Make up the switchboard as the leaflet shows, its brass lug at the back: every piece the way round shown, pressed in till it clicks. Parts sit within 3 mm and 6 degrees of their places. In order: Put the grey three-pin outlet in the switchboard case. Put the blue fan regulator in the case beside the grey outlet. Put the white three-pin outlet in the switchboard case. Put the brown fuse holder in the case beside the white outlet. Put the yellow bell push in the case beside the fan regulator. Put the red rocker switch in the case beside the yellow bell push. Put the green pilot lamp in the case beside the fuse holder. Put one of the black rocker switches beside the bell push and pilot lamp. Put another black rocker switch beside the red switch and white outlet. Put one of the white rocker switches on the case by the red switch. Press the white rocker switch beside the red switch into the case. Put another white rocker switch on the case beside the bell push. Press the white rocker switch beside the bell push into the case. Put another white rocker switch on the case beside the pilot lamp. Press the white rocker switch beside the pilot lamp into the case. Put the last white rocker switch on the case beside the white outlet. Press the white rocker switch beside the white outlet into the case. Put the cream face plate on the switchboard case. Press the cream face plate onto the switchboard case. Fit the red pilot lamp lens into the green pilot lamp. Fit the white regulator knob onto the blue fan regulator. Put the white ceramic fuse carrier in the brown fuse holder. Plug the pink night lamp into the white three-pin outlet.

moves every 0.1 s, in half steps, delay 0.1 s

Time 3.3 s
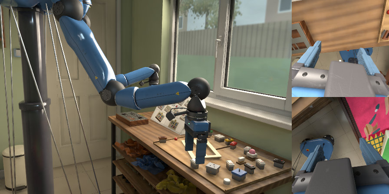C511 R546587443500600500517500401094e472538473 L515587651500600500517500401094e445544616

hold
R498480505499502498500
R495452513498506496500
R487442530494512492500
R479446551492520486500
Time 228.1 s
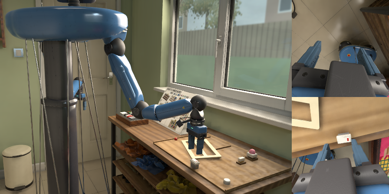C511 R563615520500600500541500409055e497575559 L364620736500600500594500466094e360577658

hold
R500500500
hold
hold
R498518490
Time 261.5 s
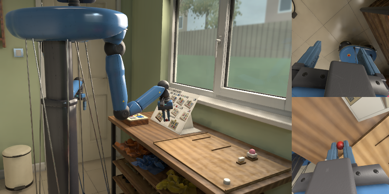C511 R536610632513599508598488488018e468586587 L364620736500600500594500466094e360577658

R448500583513558509500
R446500584511558510500
R446502584509558511500
R448502583509556511500
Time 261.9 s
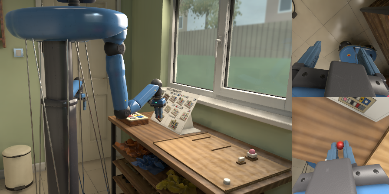C511 R525610651511599510584496446018e469585591 L364620736500600500594500466094e360577658

R448500583508556514500
R448500583507558515500
R446500584504558514500
R446500584503558512500
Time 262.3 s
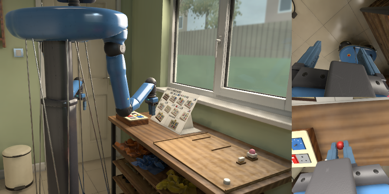C511 R513610669507599511553506415018e470584598 L364620736500600500594500466094e360577658

R448500583502558510500
R448500583501558511500
R448498583501558511500
R449498581498556510500
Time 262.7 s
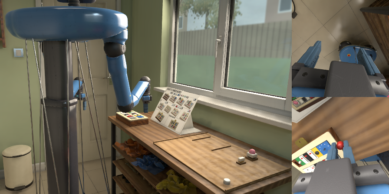C511 R501610687504600509510509401018e472581611 L364620736500600500594500466094e360577658

R449500581498558510500
R447500581497558508500
R448498579496558506500
R449498581498558505500
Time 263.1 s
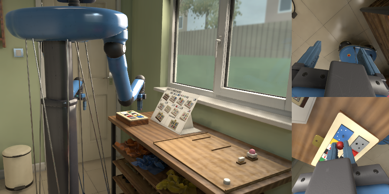C511 R490610705501600505466505406018e471574625 L364620736500600500594500466094e360577658

R449498581498558505500
R449500581497558503500
R452504577499554503500
R456510571499550503500
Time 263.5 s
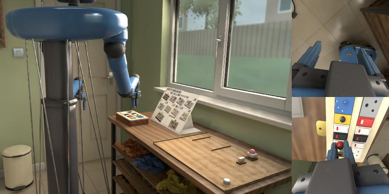C511 R478610723500600502429501429018e468563641 L364620736500600500594500466094e360577658

R467518553500538500500
R484526527500522500500
R495526509
hold
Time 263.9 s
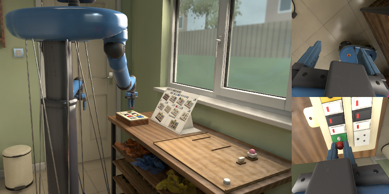C511 R472615732499600501414500448018e466552652 L364620736500600500594500466094e360577658

R502502499
hold
hold
R502506499
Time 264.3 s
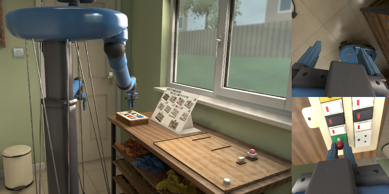C511 R473616733499600501414500448018e466552652 L364620736500600500594500466094e360577658

R504512500499502498500
R504516500
R502516499
R502516499
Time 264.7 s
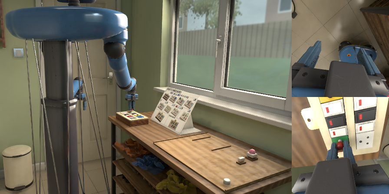C511 R473619733500600501414500449018e466551653 L364620736500600500594500466094e360577658

R499516498
R499518498
R500516500
R500510500
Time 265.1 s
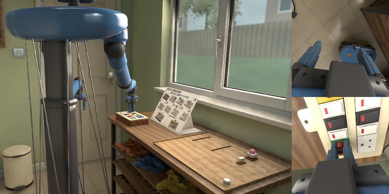C511 R473622732500600501414500449018e466551653 L364620736500600500594500466094e360577658

hold
hold
R500504500
R500500500
